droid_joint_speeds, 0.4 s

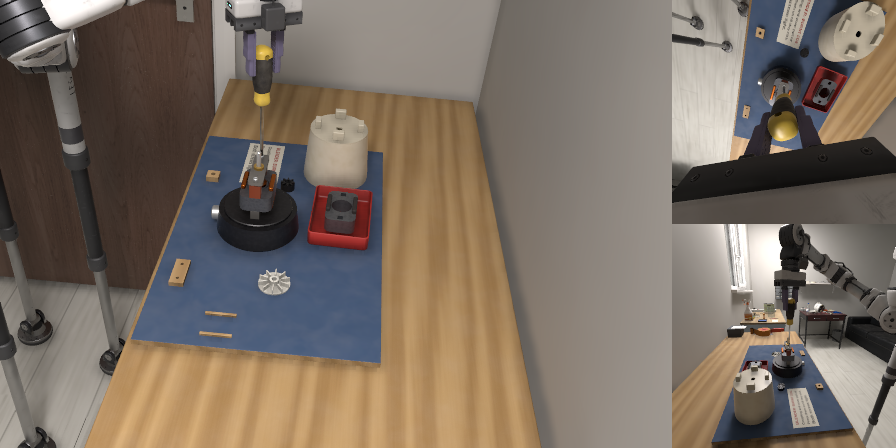R joints 55 116 -67 108 -58 101 102, 641 52 314, 0 0 -100, 65 76 -1, 32. Torso joints 600. Base. Camera 1122 -901 827, -26 75 -61, 92 38 8

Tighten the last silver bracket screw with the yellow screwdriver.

[-0.04, -0.05, 0.07, -0.04, -0.01, 0.10, -0.35, 0.80, 0.000, 0.000, 0.000, 0.000]
